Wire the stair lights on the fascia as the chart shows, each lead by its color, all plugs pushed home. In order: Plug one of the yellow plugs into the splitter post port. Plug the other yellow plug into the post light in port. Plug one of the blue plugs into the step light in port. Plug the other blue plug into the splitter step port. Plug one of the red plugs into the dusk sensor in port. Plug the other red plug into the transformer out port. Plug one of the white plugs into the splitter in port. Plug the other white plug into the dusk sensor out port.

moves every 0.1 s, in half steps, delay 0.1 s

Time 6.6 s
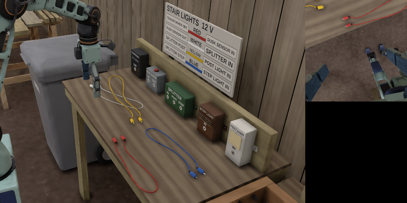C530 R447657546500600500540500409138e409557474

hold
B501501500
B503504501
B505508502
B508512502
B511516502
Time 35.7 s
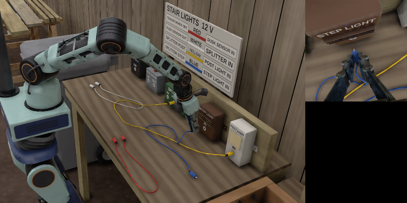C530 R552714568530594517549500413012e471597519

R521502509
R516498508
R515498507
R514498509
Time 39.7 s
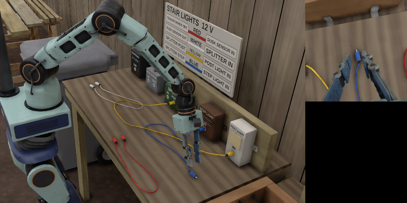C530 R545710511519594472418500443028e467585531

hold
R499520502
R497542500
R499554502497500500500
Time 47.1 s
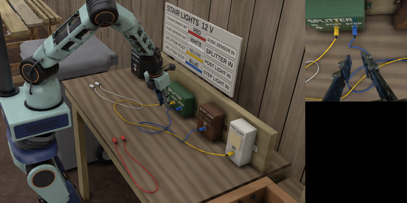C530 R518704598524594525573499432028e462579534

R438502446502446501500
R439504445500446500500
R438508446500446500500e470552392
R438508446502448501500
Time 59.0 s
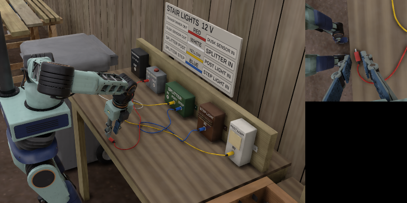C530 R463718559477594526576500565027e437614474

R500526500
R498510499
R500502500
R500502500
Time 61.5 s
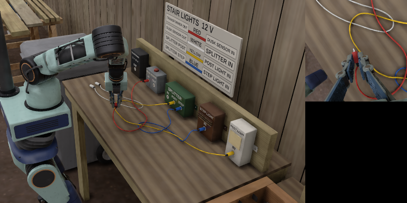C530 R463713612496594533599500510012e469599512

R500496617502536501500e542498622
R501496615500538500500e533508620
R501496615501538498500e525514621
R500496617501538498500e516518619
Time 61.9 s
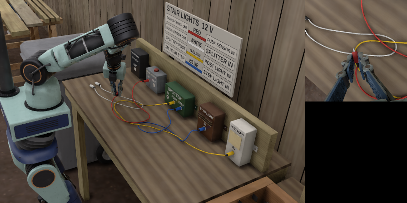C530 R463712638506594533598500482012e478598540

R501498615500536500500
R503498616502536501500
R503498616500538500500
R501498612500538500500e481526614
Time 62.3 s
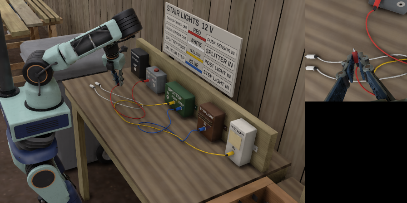C530 R464711664514594530590500456012e480602567

R501498615501538498500e475534612
R504498615501538498500e467536610
R505502613501538498500e457540609
R507510612501538498500e449548606
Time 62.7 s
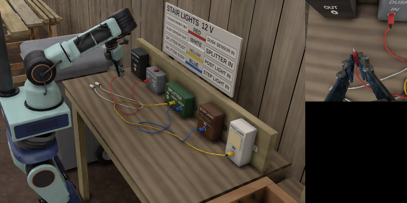C530 R464710689522594525574500432012e474609593

R508516600501536498500e446552598
R508518584500532497500e446550582
R509516559501524498500
R509514536501514498500
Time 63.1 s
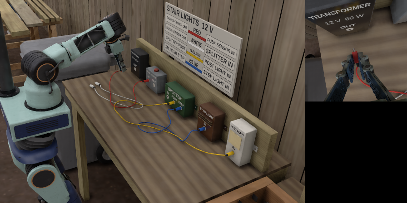C530 R465712711528594518554500416012e462620614

R509508515501506498500
R505502504501502498500
hold
R501500498
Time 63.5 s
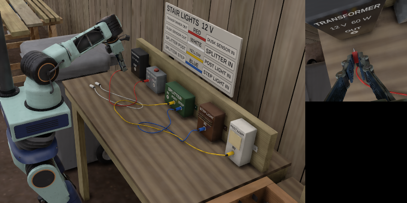C530 R465714714530594517550500413012e458624619

hold
hold
R513502500500502500500
R527502502
R534504502500502500500
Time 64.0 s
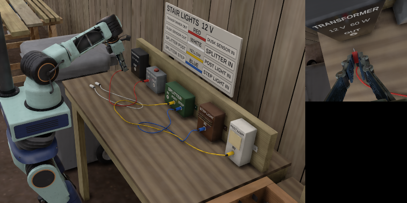C530 R467714714530594517549500413012e458624619

R532504505500502500500
R526502509500502500500
R521500509
R518498510
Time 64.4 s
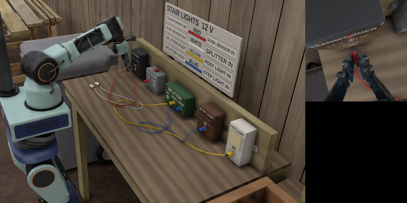C530 R474714715530594516548500412012e458626620

R516498508
R515500507
R519498505
R521498507
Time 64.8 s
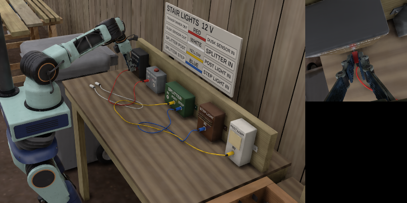C530 R476714717529594516548500412012e457628621

R525498508
R525498508
R525498508
R522498505
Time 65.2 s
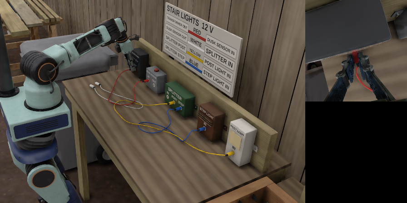C530 R477714718528595516549500413012e456629621

hold
hold
R512498502
R504500501503502497515
R503500500
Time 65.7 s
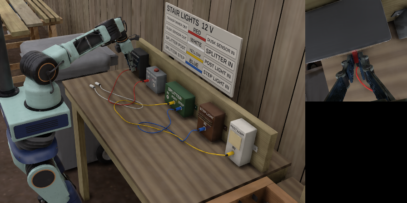C530 R477714718528595516548500413012e457629621

hold
hold
hold
hold
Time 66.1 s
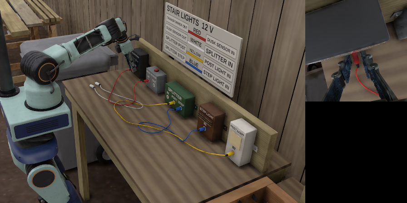C530 R478714718529594516548500412028e457628621

hold
hold
R485480493e506486492
R471460484498496499500e512470482
R456448474500482500500
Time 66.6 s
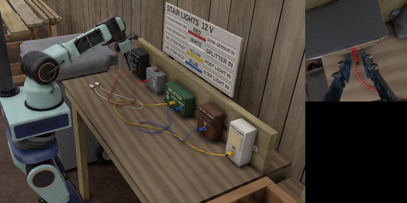C530 R475711717529594516548500412027e457627620

R450456469500468500500
R451470468500454500500
R456488469500446500500
R459496471499442502500e538490451
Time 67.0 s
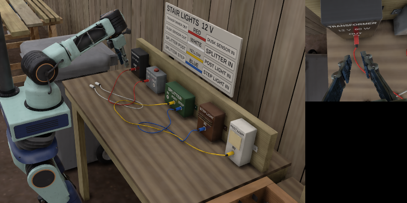C530 R465704710525594524570499429027e463616612

R460498473499440502500e537502455
R460502473500440500500e534502455
R459504471502440501500e531506459
R459506471500442503500e529512462
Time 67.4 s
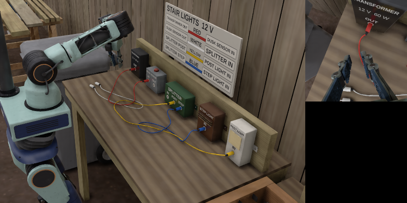C530 R456704703513594532594499467027e471614601

R462506471499442502500e525516466
R460508470500442500500e524524471
R459508471500442500500e523528472
R460510470499442502500e519530480
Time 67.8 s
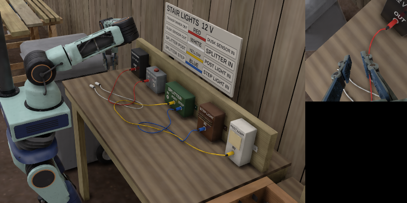C530 R447705697497594534599499511027e477617593

R462512471499440502500e517532483
R460512470500440500500e514532486
R460512470500442500500e511534493
R465510474500450500500e507530498
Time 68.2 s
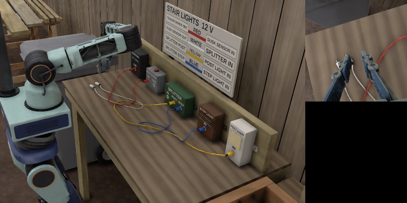C530 R439708690483594529585499553027e480624589

R471512476500456500500
R477508484500466500500
R485504490500480500500
R494502495500490500500
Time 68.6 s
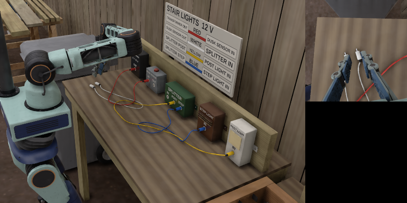C530 R433710686475594523565499576027e482629589

hold
hold
hold
R503522505499500502500
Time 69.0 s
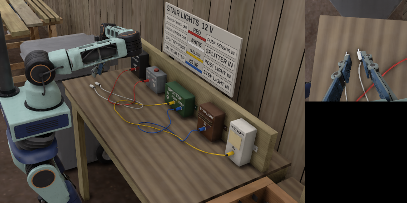C530 R432710685474594522563499578027e482630589

R506544508
R506558508499500502500e500538510
R505560504e498540512
R503546503e499524504
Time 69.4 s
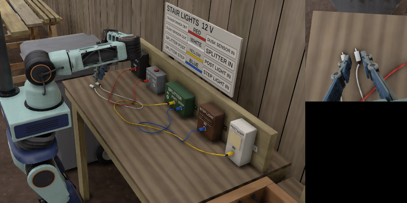C530 R434720686473594521563501578027e481635591

R500526500e499516504
R500508500e500504500
Re500496500
hold
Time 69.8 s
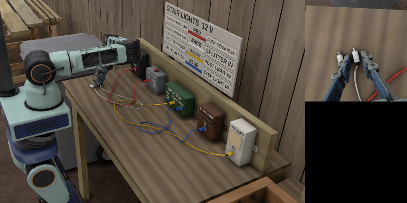C530 R434725687473594521563501578027e481639592

hold
R500500500500500500472
hold
hold
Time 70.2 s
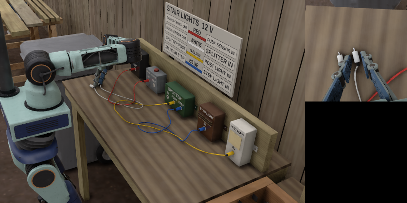C530 R434725687473594521563501578023e481638592

hold
hold
hold
hold
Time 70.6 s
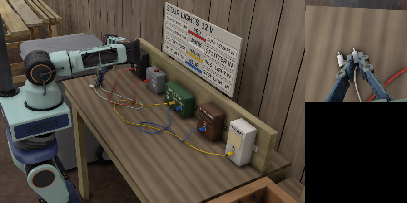C530 R434725687473594521563501578012e481638592

hold
R511480493500506500500
R523458485501514498500
R541446469501528498500e518460450
R557448459500542500500
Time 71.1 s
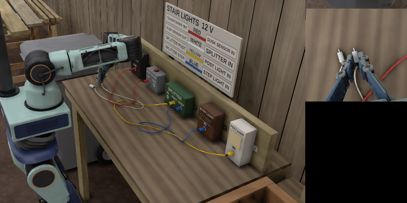C530 R437719684476594524569499572012e482634589

R566464454499550502500
R568484452499552502500
R572494450499554502500e509464432
R572494450499554502500e505468437
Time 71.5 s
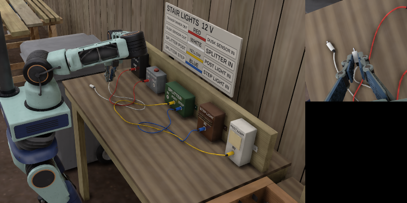C530 R452712674486594531591500541012e486624573

R571494452497554500500e500466446
R568496452498556499500e497464451
R569496451498556499500e495466452
R570494449499554502500
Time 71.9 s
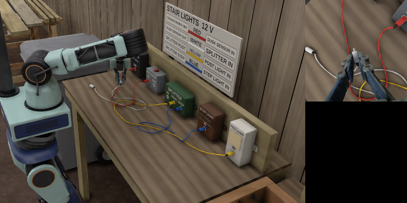C530 R467711663501594534600500500012e486617560

R572494450499556502500
R571496452498556499500
R569496451498554499500e493480471
R570496449500554500500
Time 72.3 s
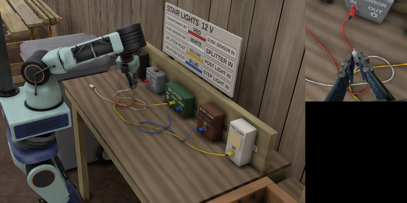C530 R483710652515594531591499458012e485610552

R575500450500554500500
R578506453497554500500
R578512455497550500500e501504486
R570516462500542500500
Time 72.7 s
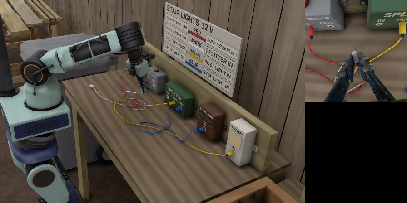C530 R500710641525594522566500425012e483607547

R554516472501530498500
R534510484500518497500
R515506491498508499500
hold
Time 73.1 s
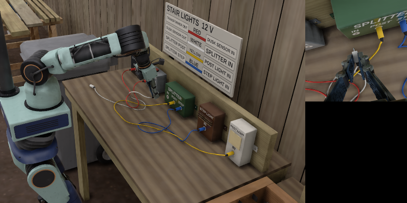C530 R510713636530594517550500413012e484609545

hold
hold
R511502499502500501500
R523506498502502501500
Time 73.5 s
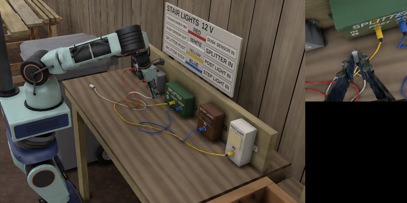C530 R510713635530594517550500413012e484609546

R528508500
R529506503
R525504507
R521502509
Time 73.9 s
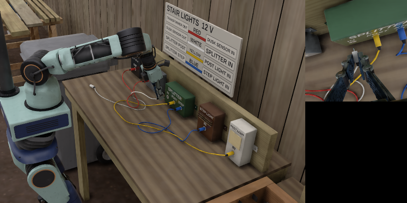C530 R516715636529594517549500413012e485611546

R516500508e505514507
R514498509
R515498507
R516496508
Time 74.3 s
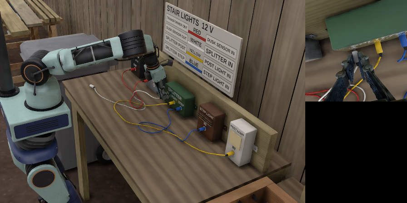C530 R519715637529594517549500413012e486613547

R518496510
R520496511
R520496511
R522498511
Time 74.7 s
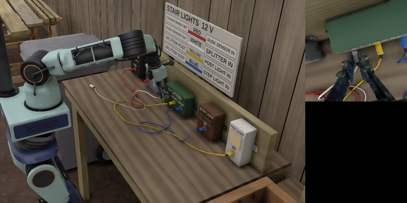C530 R520715638527595516549500413012e486614548

hold
R516496508
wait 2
R509498505
R503498503504502495515
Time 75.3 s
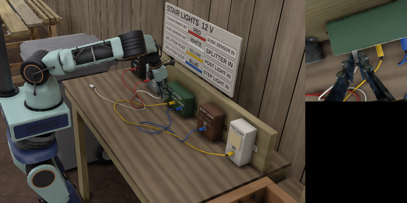C530 R521715638527595516549500413012e486615549

R502498501
R502498501501500498500
hold
hold
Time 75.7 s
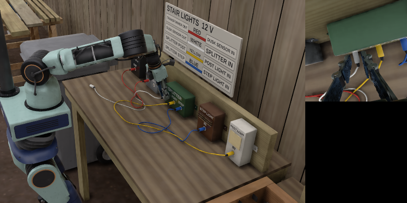C530 R521715639529594517549501413027e486614548

hold
R486482491
R469462487498498499500
R443452494498484499500e485464477
R421454511500470500500e486470476
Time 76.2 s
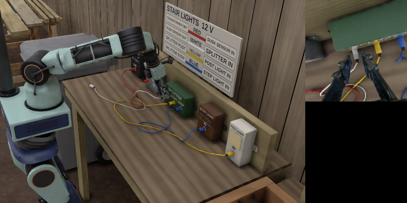C530 R518711637530594517549500413027e484610546

R413470527500456500500e492482488
R410490543500446500500e499498504
R407498550500440500500e504508511
R408498549500442500500e507514516
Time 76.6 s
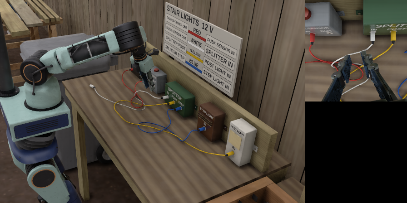C530 R500704642524594525574499433027e482605544

R408502546500442500500e509518520
R407506548502442501500e510520526
R407506548502442501500e510526534
R407506548500442500500e511530543
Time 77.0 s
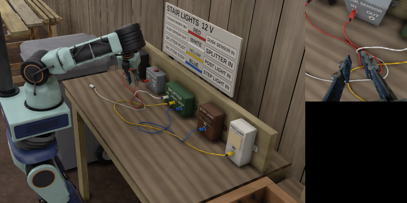C530 R479705653511594533596499471027e484609549

R408508546500442500500e510532547
R407510548500442503500e508534553
R411512546500442500500e506536559
R409512544500442500500e503538562
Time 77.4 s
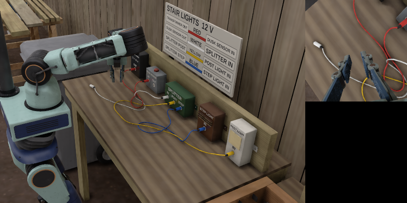C530 R459706663495594533599500516027e486615559

R409512544502444501500e497538570
R409512544500444500500e493536572
R416512540500448500500e488534571
R431512534500456500500e485532565
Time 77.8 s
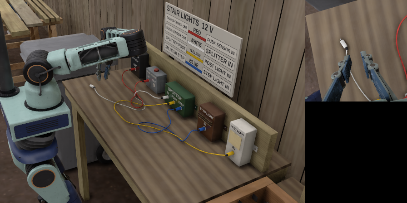C530 R439709673481594528582500557027e485623575

R451508525502468501500
R469504516502480501500
R485502506
R496500502
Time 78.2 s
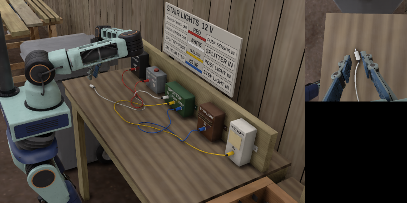C530 R427711679474594522565500576027e483628586

R500500500500500500500
hold
R503502500
R504518498500498500500
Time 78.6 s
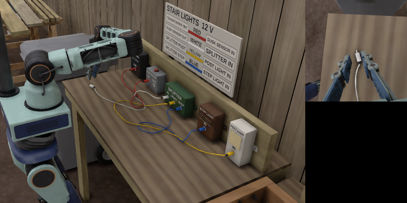C530 R426711679474594522564500577027e482628587

R507538498
R507552498501498498500e504528498
R504554498e503534503
R501540498e503526500
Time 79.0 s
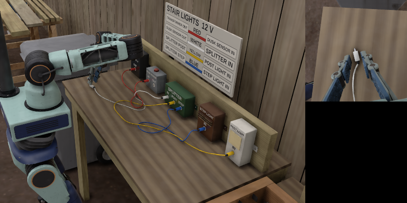C530 R428720679474594521563500578027e483632587

R500524500e500514503
Re500502500
R500502500
hold
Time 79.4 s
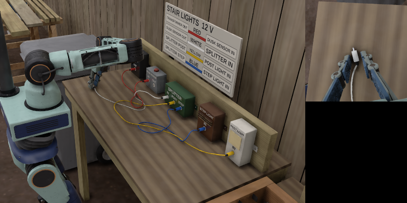C530 R428724679474594522563499578027e483636588

hold
R498500499500500500472
hold
R501500498
hold
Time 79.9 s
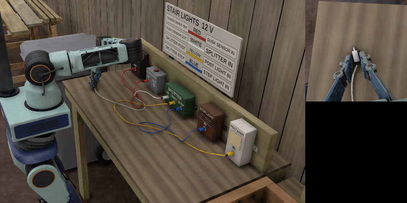C530 R428724679474594522563499578015e483636588

hold
hold
hold
hold
R511480499499506502500
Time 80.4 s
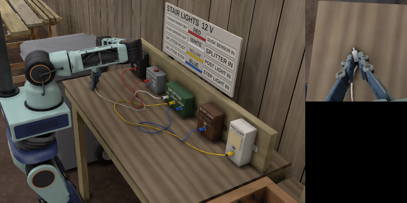C530 R428724678474594522563499578012e483636587

R525458495500514503500
R544446490500528503500
R556446489499544502500e511454452
R560464490499552502500e507458457
